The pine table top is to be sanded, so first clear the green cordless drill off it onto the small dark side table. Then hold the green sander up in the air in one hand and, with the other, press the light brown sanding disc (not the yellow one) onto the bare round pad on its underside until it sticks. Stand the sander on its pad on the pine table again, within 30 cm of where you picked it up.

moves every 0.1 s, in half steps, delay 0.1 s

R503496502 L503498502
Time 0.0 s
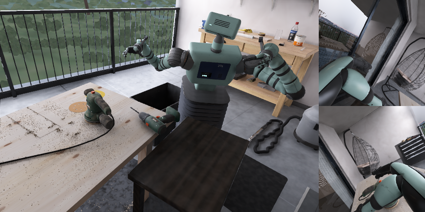C530 R472593550532518407407487466081t513490603i518589604m503590605e514638642 L610568475407522470473513595081t513510603i518411604m503411605e697614505

R505502496502498501500t500505501i500495501m500495500
R509508487502494504500
R517520471506486509500t500504501i500495501m500495500
R528534451510478514500t500505500i500496500m500495500
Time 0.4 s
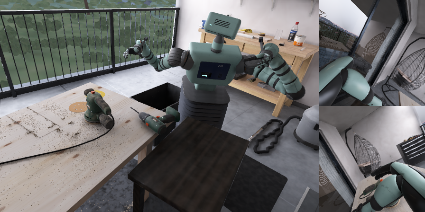C530 R473594547535520409409486462078t513494604i518584605m503585605e514638641 L611568475407522470473513595081t513510603i518411604m503411605e697614505

R533544436511472517500t500506501i500497501m500499500
R540550426514468519500t500517501i500490501m500495500e447524453 L501496503
R545552422516466523500t500504500i500498500m500498500
R549550422516466527500t500511500i500492500m500495500
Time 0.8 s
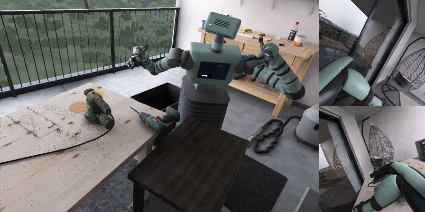C530 R482608530552536423425478438060t513506605i518576606m503581605e502644630 L610568475407522470473513595081t513510603i518411604m503411605e697614505

R553546427513466530500t500492499i500505499m500501500 L503498502
R560544432513464535500i500504499m500501500
R562540435512464537500e440502434
R565536438511462538500e440498427
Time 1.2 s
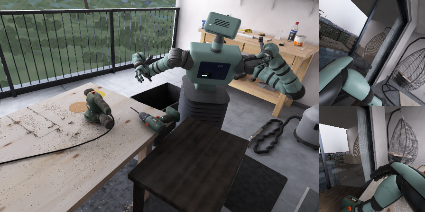C530 R495619515559557443451469418069t513499605i518580605m503581605e489645618 L610568475407522470473513595081t513510603i518411604m503411605e697614505

R565534442508464542500
R560532449507466543500
R555528457507468543500
R548524464505468544500
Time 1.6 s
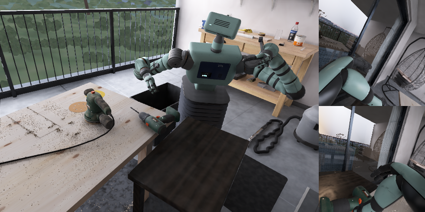C530 R507627504552576460482464408070t513498605i518580605m503581605e481643606 L610568475407522470473513595081t513510603i518411604m503411605e697614505

R545522468502468544500
R544522469502470544500e464470428
R540520472501472546500e467466427
R537518474501472546500e470456430
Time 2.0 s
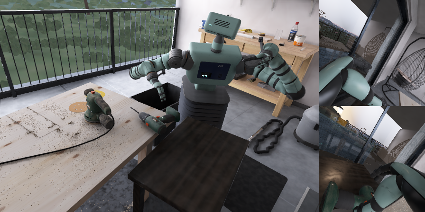C530 R517634496528592473520467408070t513498604i518581605m503581605e470634588 L610568475407522470472513595081t513510603i518411604m503411605e697614505

R529516478500472548500e474450435
R519512482498474549500e479450438
R514510483498476549500
R512510482498476549500
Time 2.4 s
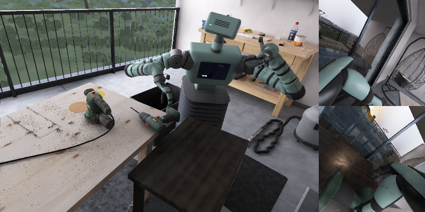C530 R520638491497597475549480415070t513498605i518581605m503581605e465623574 L610568475407522470473513595081t513510603i518411604m503411605e697614505

R510510485498478547500
R506508487498480539500
R507504490499484531500
R506502494498490521500
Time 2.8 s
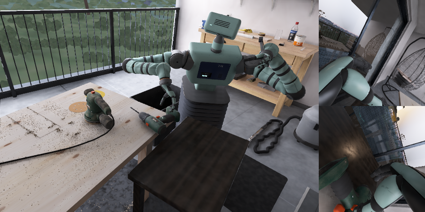C530 R521641488473592472564495423070t513498605i518581605m503581605e463614566 L610568475407522470473513595081t513510603i518411604m503411605e697614505

R503500499498494511500
hold
hold
R502496501
hold
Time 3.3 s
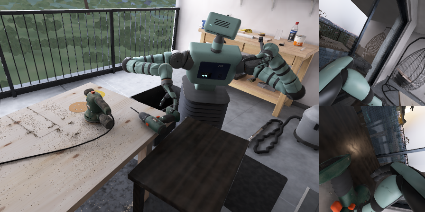C530 R521641487467590470567500426070t513498604i518581605m503581605e463612563 L610568475407522470473513595081t513510603i518411604m503411605e697614505

hold
hold
R502496504
R504494505
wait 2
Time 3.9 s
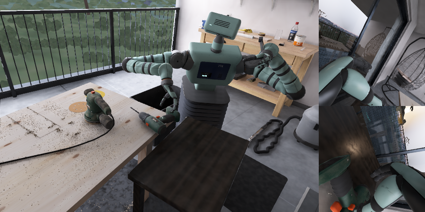C530 R521641487467590470567499426070t513498605i518581605m503581605e463612563 L610568475407522470473513595081t513510603i518411604m503411605e697614505

hold
R502504504t500503500i500498500m500499500
R502514504t500508501i500494501m500497500
R502526504t500503500i500498500m500499500e508532498
R502538504t500499500i500501500m500499500e508542503
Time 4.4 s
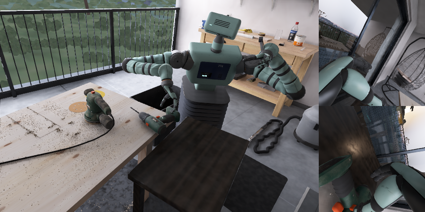C530 R522643487468590470567499426064t513502605i518577606m503579605e464615563 L610568475407522470473513595081t513510603i518411604m503411605e697614505

R502548504i500502500e511546505
R503552502e513548506
R505546503e512544508
R504540505e512536508
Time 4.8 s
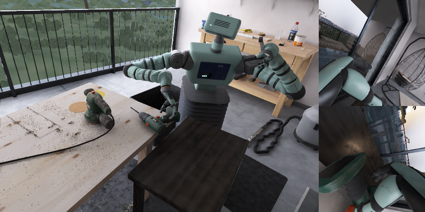C530 R522655487468590470567500426067t513500605i518579606m503579605e466625566 L610568475407522470473513595081t513510603i518411604m503411605e697614505

R502532504e510528507
R501522503e509522504
R502514501
R502508501
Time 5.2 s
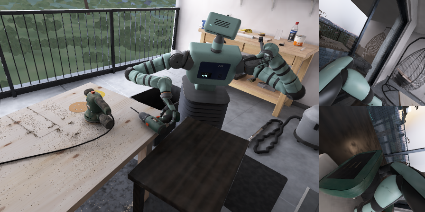C530 R522661488468590470567499426067t513500605i518579606m503579605e467629567 L610568475407522470473513595081t513510603i518411604m503411605e697614505

hold
hold
Rt500502500i500499500m500497500
Rt500504500i500496500m500495500
Rm500495500
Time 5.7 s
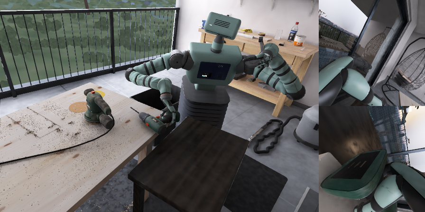C530 R522663488468590470567499426065t513501605i518578606m504578605e467630568 L610568475407522470473513595081t513510603i518411604m503411605e697614505

Rt500504500i500496500m500495500
Rt500504500i500496500m500495500
Rm500495500
Rt500504500i500496500m500495500
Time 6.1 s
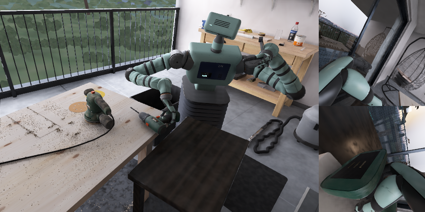C530 R522663488468590470567499426056t513505605i518574606m504573605e467630568 L610568475407522470473513595081t513510603i518411604m503411605e697614505

Rt500504500i500496500m500495500
Ri500496500m500495500
Rt500504500i500496500m500495500
Rt500504500i500496500m500501500
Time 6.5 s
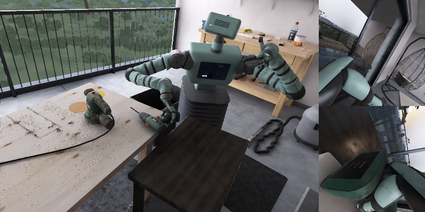C530 R522663488468590470567499426046t513509605i518569606m504567605e467630568 L610568475407522470473513595081t513510603i518411604m503411605e697614505

Rt500504500i500500499m500501500
Rt500504500i500501500
Rt500504500
Rt500500499i500499500m500499500
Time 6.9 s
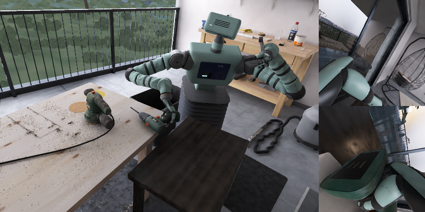C530 R522663488468590470567499426043t513513605i518569605m504568606e467630568 L610568475407522470473513595081t513510603i518411604m503411605e697614505

Rt501514497i500488498m500494498
Rt502529491i499478495m500488497
Rt504539485i499473493m500485496
R501494503i499477494
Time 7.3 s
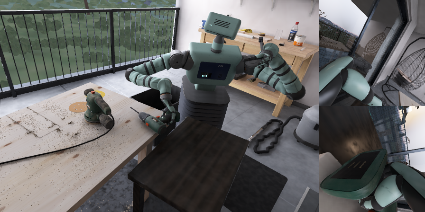C530 R522663488468590470567500426035t514516604i517563604m504565605e467630568 L610568475407522470473513595081t513510603i518411604m503411605e697614505

R501488503t503539484i500477494m500485496
R502482501t503538484
R503470502i500478494
R506454502
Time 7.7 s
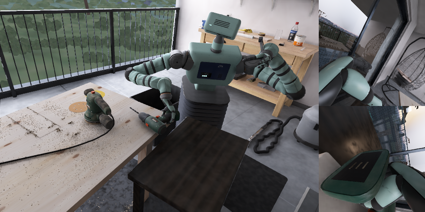C530 R522661488468590471567499426034t514516604i518561604m504565605e467629567 L610568475407522470473513595081t513510603i518411604m503411605e697614505

R513438502
R521426502501498503500
R531424501501494503500
R540434498498488503500t499539484m500485495e505478448
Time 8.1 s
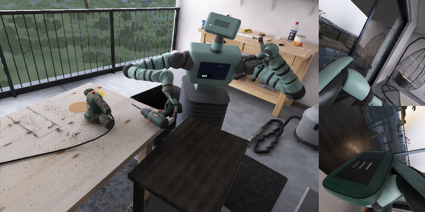C530 R526647487469591471568499427034t517516604i517561604m504564605e465618560 L610568475407522470473513595081t513510603i518411604m503411605e697614505

R548458496498478503500e514502449
R555480496499472502500e518514452
R558490495499468502500e520522451
R561496495498466503500e525526452
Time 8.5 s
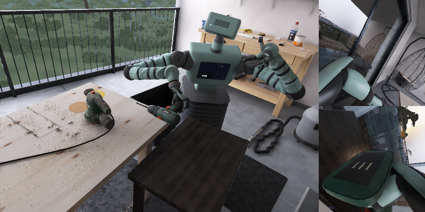C530 R538643485476590465581499442034t516516604i517561604m505564605e468621550 L610568475407522470473513595081t513510603i518411604m503411605e697614505

R562500493498464503500t498539484
R561498495498464503500
R563498496499464502500
R561498495499466502500
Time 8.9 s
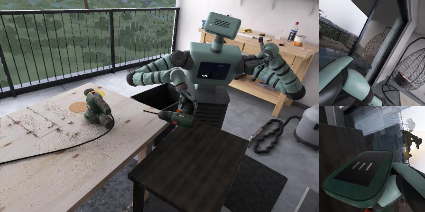C530 R549644483484590460593500463034t515516604i517561604m505564605e473625543 L610568475407522470473513595081t513510603i518411604m503411605e697614505

R561500495496466502500
R561500495496466502500
R557502497497468501500
R551508495497472501500e539530470
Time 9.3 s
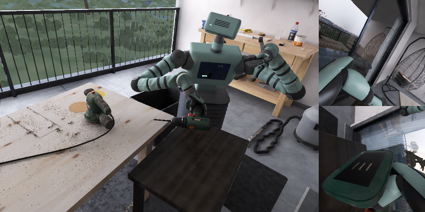C530 R563646481495590457599500488034t515516604i517561604m505564605e480630533 L610568475407522470473513595081t513510603i518411604m503411605e697614505

R540520498497478501500e535536483
R532532499496486502500e528534494
R521544502496494502500e520538506
R513552502t498539484i500480495e516542515
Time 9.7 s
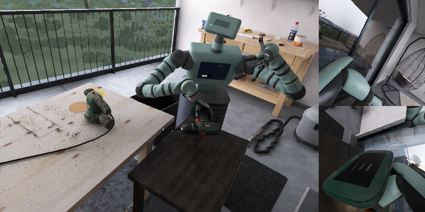C530 R572655480502590457600499503034t514516604i517561604m505564605e489639530 L610568475407522470473513595081t513510603i518411604m503411605e697614505

R511558502e516542520
R511556502
R509548504
R508538506
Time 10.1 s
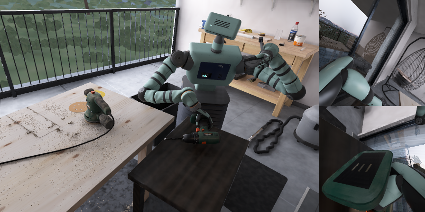C530 R574668479502590457600499503034t513516604i518561604m505565606e491646533 L610568475407522470473513595081t513510603i518411604m503411605e697614505

R507526504
R505512503
R502500504
hold
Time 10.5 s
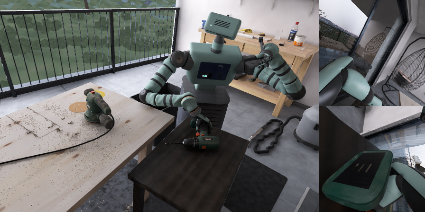C530 R575674480502590457600499503034t513516604i518561604m505565606e493650536 L610568475407522470473513595081t513510603i518411604m503411605e697614505

R501492503
hold
hold
R501494503
R501500503
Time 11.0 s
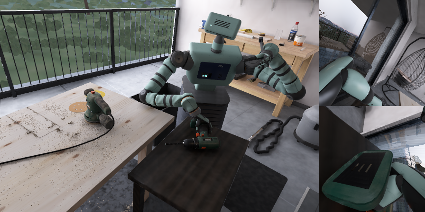C530 R574675479502590457600499503034t513516604i518561604m505565606e493650537 L610568475407522470473513595081t513510603i518411604m503411605e697614505

R502502504496500502500
R502502504t501539484m499484494
R502502504
R502504504
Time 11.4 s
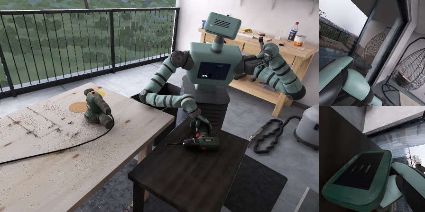C530 R575676479501590456600500502034t512516604i518560604m504565605e493651537 L611568475407522470473513595081t513510603i518411604m503411605e697614505

R499504504497498501500
R501492503497500501500
hold
R501492503
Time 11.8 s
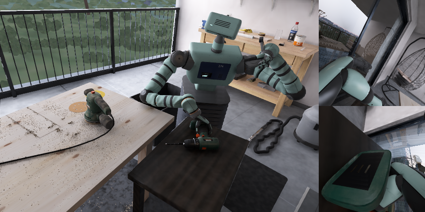C530 R575677479500590456600501502033t511516604i518560604m504565605e494651538 L611568475407522470473513595081t513510603i518411604m503411605e697614505

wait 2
R499492502497500501500
Rt503539484i499481496e494488491
hold
R499492502e487474484
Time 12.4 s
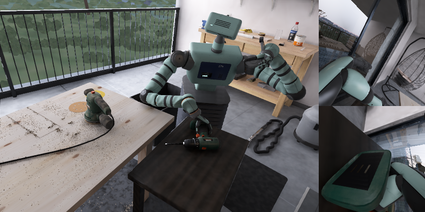C530 R575677480500590456600501502033t511517604i518560604m504565605e493651538 L611568475407522470473513595081t513510603i518411604m503411605e697614505

R498492503e501500498
hold
Rt504539484i499481495
hold
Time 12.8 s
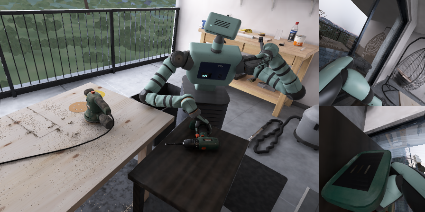C530 R574677480500590456600501502034t511516604i518560604m504565605e493651538 L610568475407522470473513595081t513510603i518411604m503411605e697614505

hold
hold
R501492503
hold
hold
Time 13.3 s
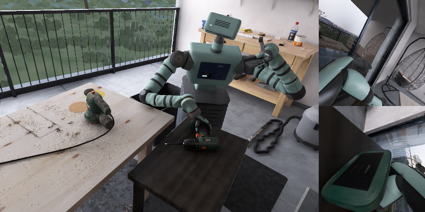C530 R574677480500590455600501502033t512516604i518560604m504565605e493651538 L610568475407522470473513595081t513510603i518411604m503411605e697614505

Rt505539484e491482489
Re481466478
Re485470483
hold
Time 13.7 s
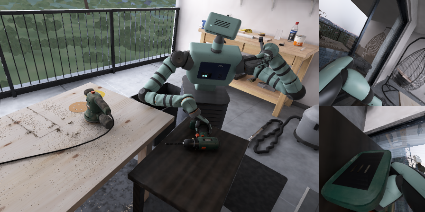C530 R574677480500589455600501502033t513516604i518560604m504564605e490646535 L610568475407522470473513595081t513510603i518411604m503411605e697614505

hold
hold
hold
R501496503
R501500503
